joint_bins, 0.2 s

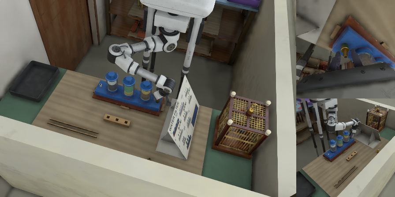R joints 51 96 -98 135 -80 96 34, 514 38 110, -23 -26 -94, 77 -64 -1, 32. Torso joints 671. Base. Camera 1520 170 1446, -59 -12 -80, -28 96 7

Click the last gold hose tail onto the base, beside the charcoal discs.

132 133 140 126 141 130 132 75 128 128 128 128
